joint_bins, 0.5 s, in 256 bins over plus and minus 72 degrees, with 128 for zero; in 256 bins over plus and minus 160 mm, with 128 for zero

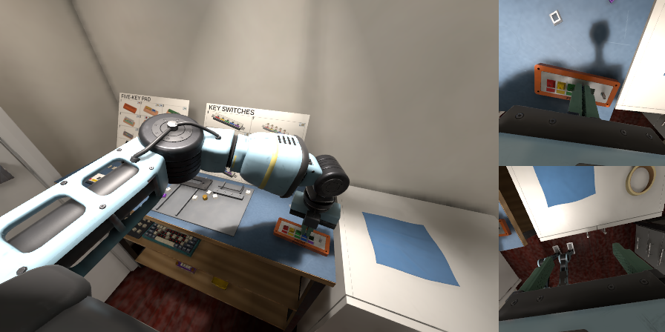R joints -4 114 41 115 -68 89 -141, 414 -377 201, 0 0 -100, 0 -100 0, 110. L joints 124 2 -108 78 102 -74 66, 507 -42 33, 0 0 -100, -12 -99 0, 3. Torso joints 411. Base. Camera 194 28 471, 76 25 -60, 32 -95 0

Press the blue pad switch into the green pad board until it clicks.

127 128 128 127 128 128 128 255 125 128 127 127 126 129 128 9 128 128 128 128
